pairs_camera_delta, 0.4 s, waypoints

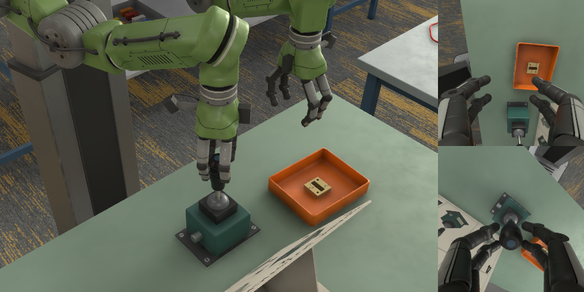R -2 33 941, 0 75 66, 15 -65 74, 36, tips 18 -26 146, 18 26 147, -18 26 146, -18 -26 147. L 157 -80 1083, 0 76 65, 65 50 -58, 70, tips 19 43 146, 18 -43 146, -18 -43 147, -18 42 146. Base. Camera 827, 0 -76 -65

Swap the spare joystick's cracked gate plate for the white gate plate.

R: position x=+0 y=-1 z=-1 rotation rx=-0.1 ry=-36.9 rz=-32.0 index index_x=+0 index_y=+1 index_z=+0 middle middle_x=+0 middle_y=+0 middle_z=+0 ring ring_x=+0 ring_y=+0 ring_z=+0 | L: thumb thumb_x=+0 thumb_y=+1 thumb_z=+0 index index_x=+0 index_y=+0 index_z=+0 middle middle_x=+0 middle_y=-1 middle_z=+0 ring ring_x=+0 ring_y=+0 ring_z=+0 | base forward=+0 left=+0 turn_left=+0.0
